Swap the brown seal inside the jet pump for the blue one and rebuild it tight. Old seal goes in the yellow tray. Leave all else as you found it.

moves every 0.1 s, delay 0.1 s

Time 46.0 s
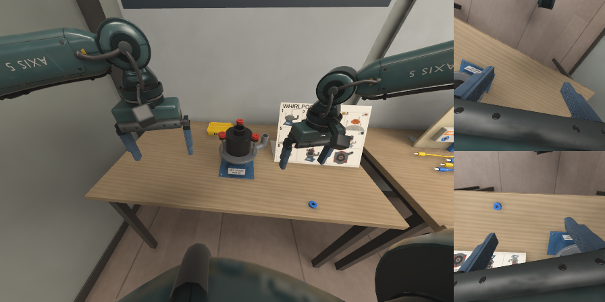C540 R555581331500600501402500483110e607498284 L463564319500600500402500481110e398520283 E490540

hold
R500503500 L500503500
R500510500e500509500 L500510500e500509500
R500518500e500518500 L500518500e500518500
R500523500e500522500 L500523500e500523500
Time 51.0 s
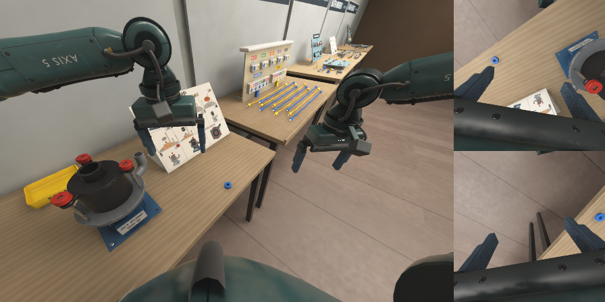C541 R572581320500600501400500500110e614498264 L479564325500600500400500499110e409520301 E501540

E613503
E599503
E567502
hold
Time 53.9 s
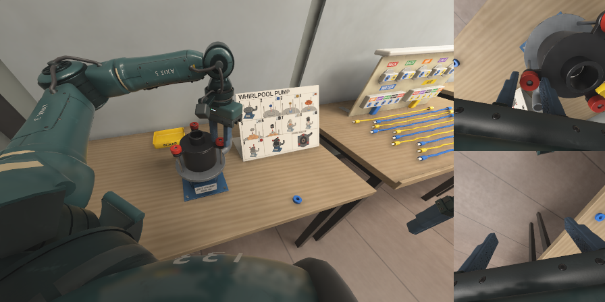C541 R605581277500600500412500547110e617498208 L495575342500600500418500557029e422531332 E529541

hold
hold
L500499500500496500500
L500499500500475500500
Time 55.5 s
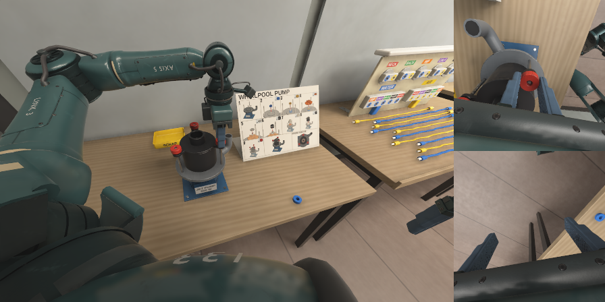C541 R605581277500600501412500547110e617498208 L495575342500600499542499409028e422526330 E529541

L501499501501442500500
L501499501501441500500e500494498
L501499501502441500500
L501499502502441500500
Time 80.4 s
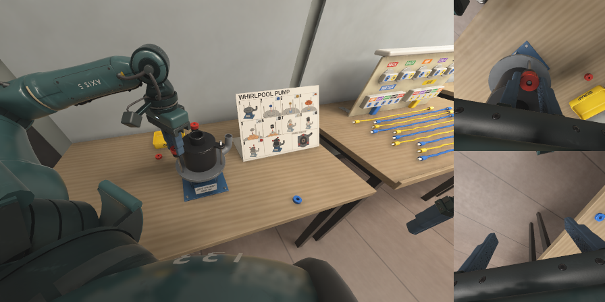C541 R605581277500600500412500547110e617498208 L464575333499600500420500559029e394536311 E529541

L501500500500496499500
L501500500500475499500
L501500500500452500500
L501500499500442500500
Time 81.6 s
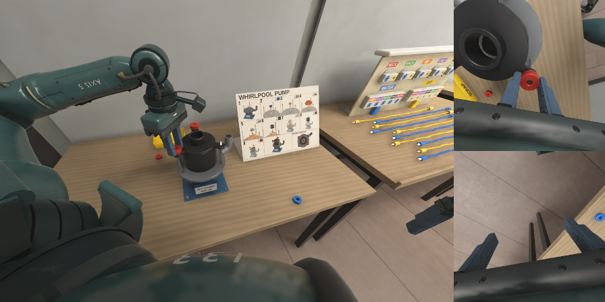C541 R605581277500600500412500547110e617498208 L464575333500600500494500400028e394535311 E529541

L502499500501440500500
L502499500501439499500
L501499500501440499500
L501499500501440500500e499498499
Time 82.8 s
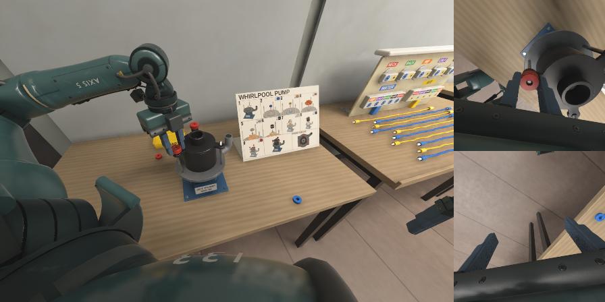C541 R605581277500600500412500547110e617498208 L464575332500600500558500581028e394535311 E529541

hold
L500500500500498500500
hold
hold
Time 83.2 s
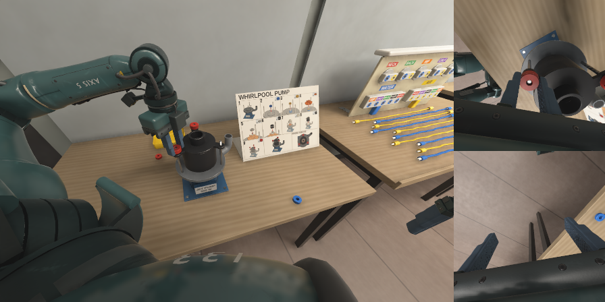C541 R605581277500600501412500547110e617498208 L464575333500600500541500591028e394535311 E529541

L500500500500500500511
hold
hold
hold
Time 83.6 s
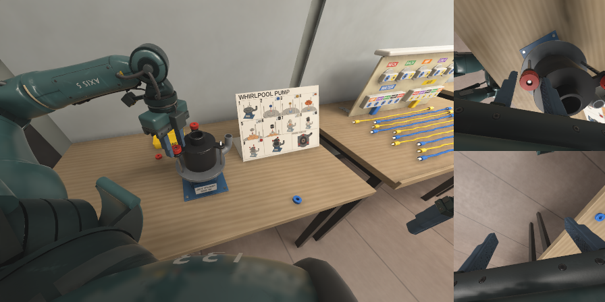C541 R605581277500600500412500547110e617498208 L464575333500600500541500591039e394535311 E529541

L500500500500504500500
L500500500500525500500
L500500500500547501500e500497500
L500500500500557501500
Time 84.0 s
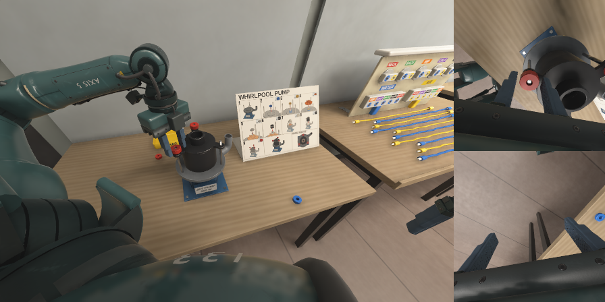C541 R605581277500600500412500547110e617498208 L464575333500600500571500570039e394535311 E529541

L500499500500559500500
L500500500499560500500
L500500500499559500500
L500500500500559500500
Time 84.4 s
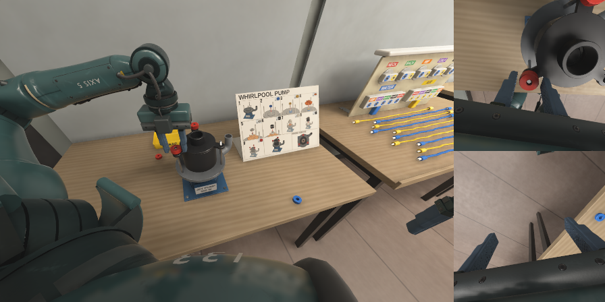C541 R605581277500600500412500547110e617498208 L464575333500600500600500500039e394535311 E529541

L500500500500560500500e499499499
L500500500500559500500
L500500500500558500500
L500500500499559500500
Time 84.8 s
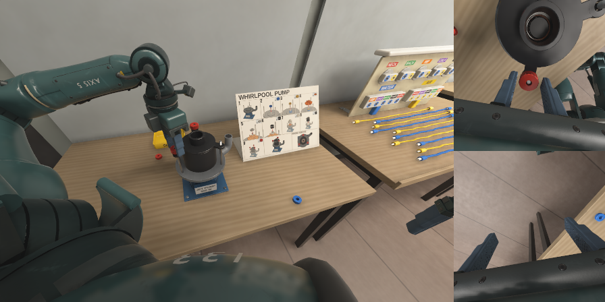C541 R605581277500600500412500547110e617498208 L464575333500600500553500415039e394535311 E529541

L500500500499559500500
L500500500500560500500e500498499
L500500500500559500500
L500500500500559500500
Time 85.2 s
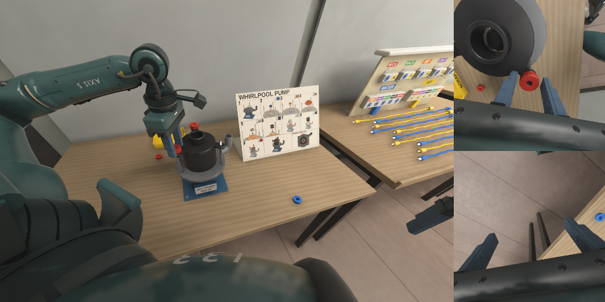C541 R605581277500600500412500547110e617498208 L464575333500600500467500406039e394535311 E529541

L500500500499558500500
L500500500499559500500
L500500500500559500500
L500500500500559500500e501498500
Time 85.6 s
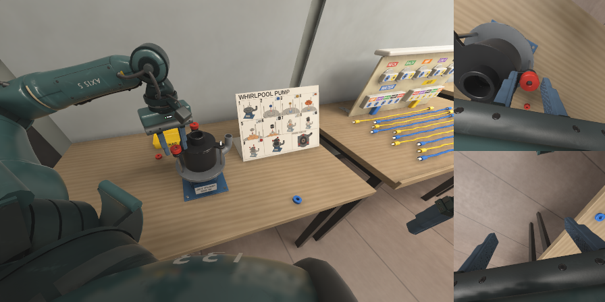C541 R605581277500600501412500547110e617498208 L464575333500600500406500466039e394536311 E529541

L500500500500559500500
L500500500500560500500
L500500500500556500477
L500500500500534500500
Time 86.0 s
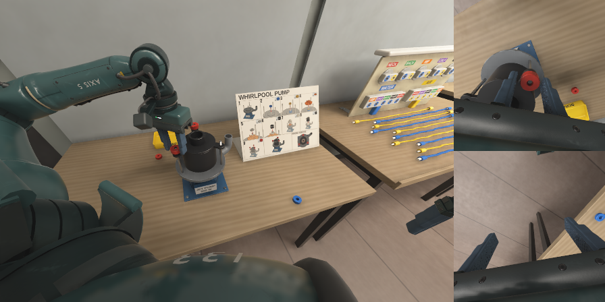C541 R605581277500600500412500547110e617498208 L464575333500600500414500551035e394536311 E529541

L500500500500512500500
hold
L501500499500496500500
L501500499500475500500
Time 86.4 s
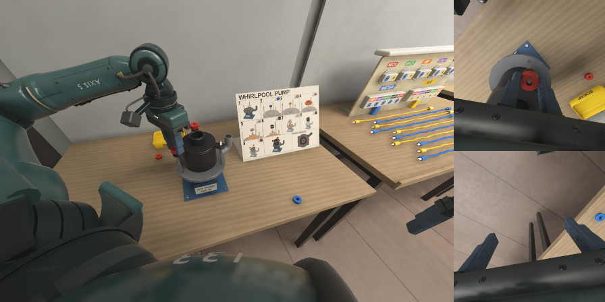C541 R605581277500600500412500547110e617498208 L464575333500600500419500559029e394536311 E529541

L501500499500453500500e500495499
L501500499500442500500
L501500499500439500500
L501500499500440500500
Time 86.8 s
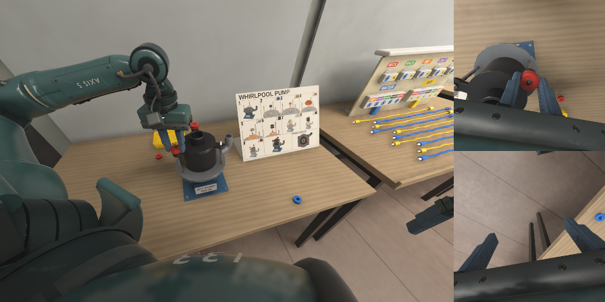C541 R605581277500600500412500547110e617498208 L464575333500600500400500495029e394535311 E529541

L501500499500440500500
L501500499500440500500
L501500499500440500500
L501500499501440500500
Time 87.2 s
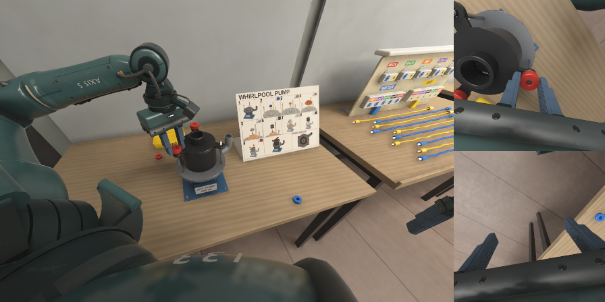C541 R605581277500600500412500547110e617498208 L464575333500600500442500419029e394535311 E529541

L501500500501440500500e500496499
L501500500500439500500
L501500500501439500500
L501500500501440500500
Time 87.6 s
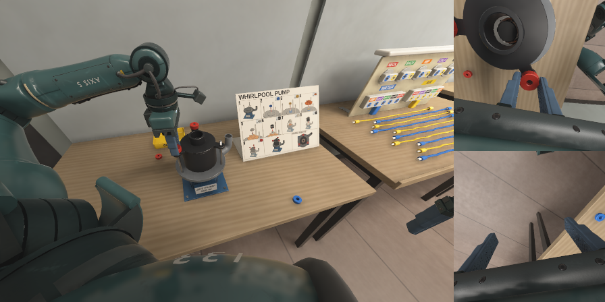C541 R605581277500600500412500547110e617498208 L464575333500600499538500407029e394535311 E529541

L501500500501440500500
L501500500501439500500
L501500500501439500500
L501500500501440500500e500497499
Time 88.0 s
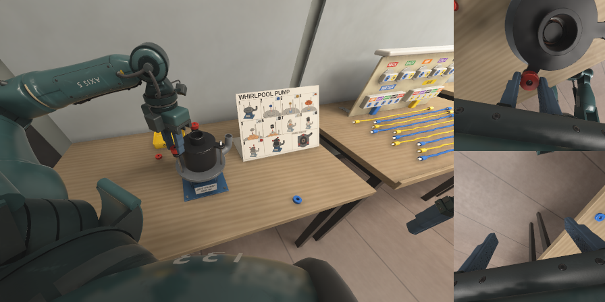C541 R605581277500600500412500547110e617498208 L464575333500600499596500471029e394535311 E529541

L501500500501440500500
L501500500501440501500
L501500500501439501500
L501500500501440500500
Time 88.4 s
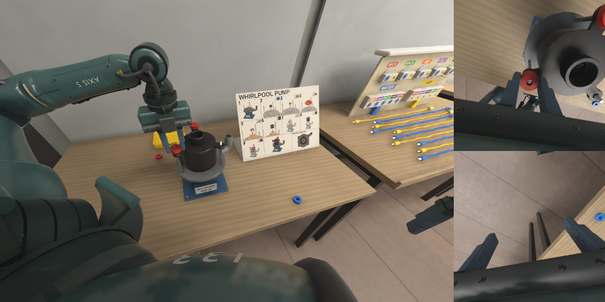C541 R605581277500600500412500547110e617498208 L464575333500600500582500557029e394535311 E529541

L501500500500444500500
L501500500500465500500e499496499
L501500500500487500500
L501500500500497500500
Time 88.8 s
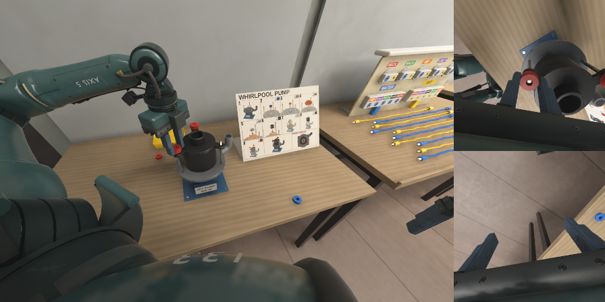C541 R605581277500600501412500547110e617498208 L464575333500600500542500591029e394534311 E529541

hold
L501500500500499500510
hold
hold
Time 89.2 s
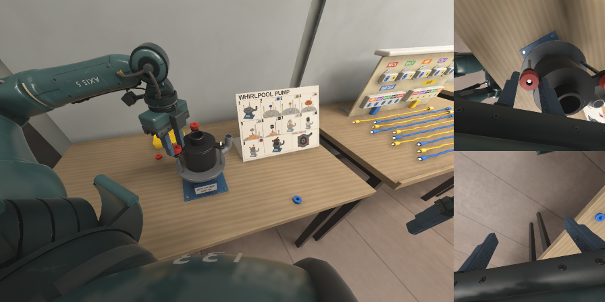C541 R605581277500600500412500547110e617498208 L464575333500600500541500591039e394534311 E529541

hold
L500500500500504500500
L500500500500525500500
L500500500500547500500
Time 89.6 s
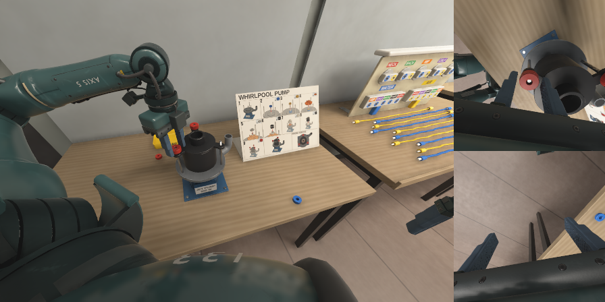C541 R605581277500600500412500547110e617498208 L464575333500600500548500588039e394534311 E529541

L499500500500557500500
L499500500500560500500
L500500500499560500500
L500500500499559500500
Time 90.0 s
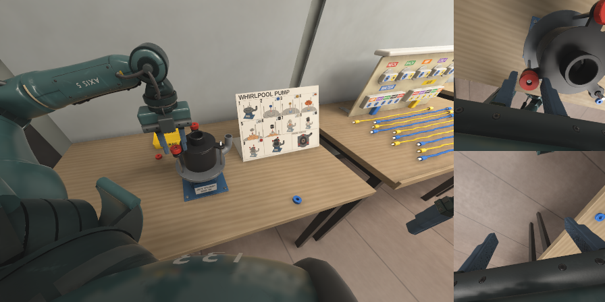C541 R605581277500600501412500547110e617498208 L464575333500600500599500511039e394535311 E529541

L500500500500559500500e501499500
L500500500500560500500
L500500500500559500500
L500501500500559500500
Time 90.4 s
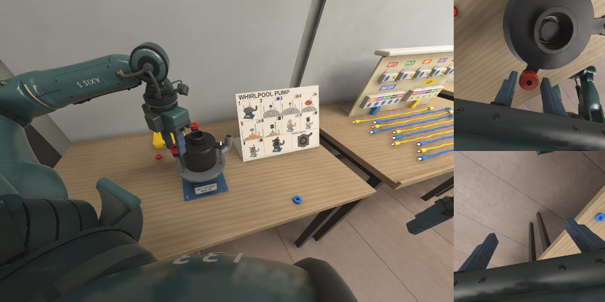C541 R605581277500600500412500547110e617498208 L464575333500600500578500437039e394535311 E529541

L500500500500559500500e500497499
L500500500500559500500
L500499500500558500500
L500501500499559500500
